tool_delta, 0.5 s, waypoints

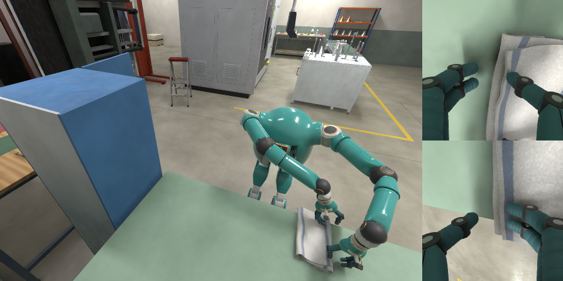R 600 856 538, 42 89 -16, -83 45 34, 37, tips 0 -28 145, 12 26 146, -12 26 146. L 552 870 374, -12 99 6, -92 -14 36, 36, tips 0 27 145, 12 -26 147, -12 -26 147. Base. Camera 1706, 1 57 82, 100 -2 0

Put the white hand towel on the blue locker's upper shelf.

R498483479501500500499t500501500i500500500m500501500 L496490471500500500501t500500501i500500500m500500500
